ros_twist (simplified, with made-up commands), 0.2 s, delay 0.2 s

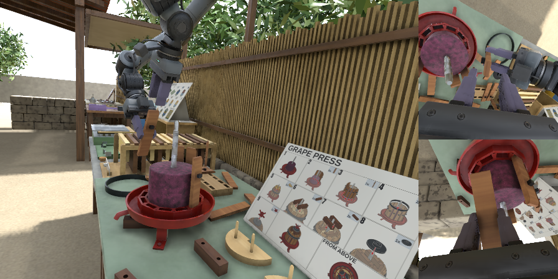R 311 -85 260, -34 56 -75, -85 -52 0, 33. L 281 -35 379, 21 -35 -91, 48 -78 41, 40. Base. Camera 228 695 396, -15 -97 -18, -99 14 9

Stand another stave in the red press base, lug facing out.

right_twist: {linear: {x: 0.000, y: 0.000, z: 0.000}, angular: {x: 0.00, y: 0.00, z: 0.00}}
right_gripper: {position: 0.023}
left_twist: {linear: {x: 0.028, y: -0.038, z: -0.107}, angular: {x: 0.00, y: 0.00, z: 0.00}}
left_gripper: {position: 0.040}
cmd_vel: {linear: {x: 0.000, y: 0.000}, angular: {z: 0.00}}
